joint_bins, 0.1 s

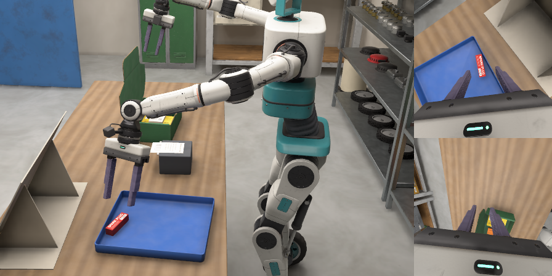R joints 98 28 -79 59 -93 91 -62, 647 -201 264, 24 11 -96, -97 -5 -24, 40. L joints 97 67 -116 62 -101 68 -107, 499 669 84, 10 37 -92, 96 -29 -2, 74. Torso joints 387. Base. Camera 58 1769 868, 15 -88 -45, -98 -18 2

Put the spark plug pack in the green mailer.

128 128 128 128 128 128 128 80 122 126 128 121 131 122 128 148 128 128 128 128
